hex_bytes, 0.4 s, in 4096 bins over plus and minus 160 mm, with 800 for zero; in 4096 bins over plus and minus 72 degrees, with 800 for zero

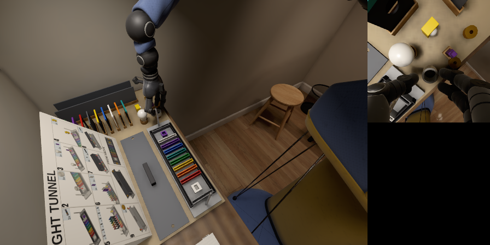R -126 589 558, -1 100 0, 34 0 94, 39, tips 0 -32 177, 15 29 178, -15 29 178. Base. Camera 663, 1 78 62, 100 -1 0

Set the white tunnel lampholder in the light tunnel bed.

7FB7FC9158008007F2BEF800800800800800800800800800800800800
